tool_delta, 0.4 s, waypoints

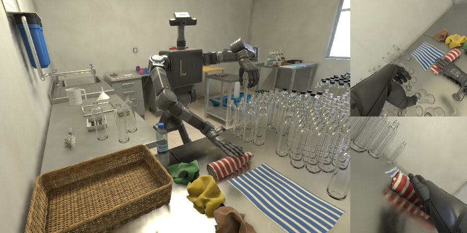R 271 599 833, 24 83 -51, 40 -56 -73, 30, tips 56 104 74, 27 143 97, 4 154 102, -18 145 97, -40 120 89. L 377 241 1013, 0 100 0, -37 0 93, 46, tips 15 -16 125, 21 -77 125, 4 -78 126, -13 -78 122, -28 -80 109. Base. Camera 604, -2 38 93, 100 4 0

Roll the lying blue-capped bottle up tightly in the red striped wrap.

R501493498500500500501t499501500i500500500m500500500r500499500l499503496 L500500500500500500501t500500500i500500500m500500500r500500500l500500500 B500500500
